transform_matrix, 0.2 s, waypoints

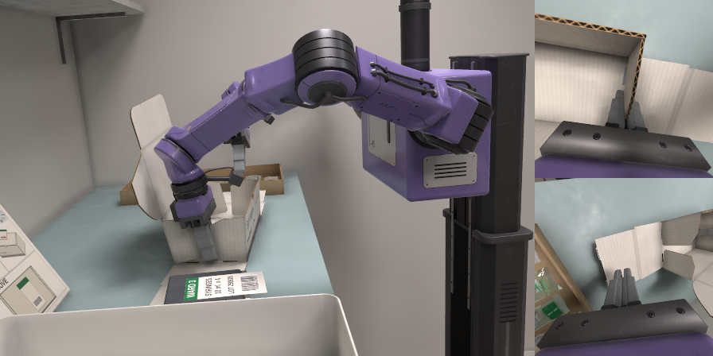R 434 -277 102, 7 49 -87, 18 85 50, 4. L 519 146 26, -18 -4 -98, 22 97 -8, 6. Base. Camera 483 1153 391, -8 -97 -22, -99 10 -7
right matrix: -0.982 0.176 0.074 0.434 0.190 0.850 0.491 -0.277 0.023 0.496 -0.868 0.102; gripper: 0.004
left matrix: -0.958 0.224 -0.177 0.519 0.234 0.972 -0.036 0.146 0.164 -0.076 -0.984 0.026; gripper: 0.006
base: 0.000 0.000 0.000

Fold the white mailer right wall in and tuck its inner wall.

right matrix: -0.981 0.159 0.115 0.428 0.196 0.786 0.586 -0.314 0.003 0.597 -0.802 0.067; gripper: 0.007
left matrix: -0.954 0.222 -0.204 0.519 0.243 0.967 -0.083 0.148 0.179 -0.128 -0.976 0.021; gripper: 0.000
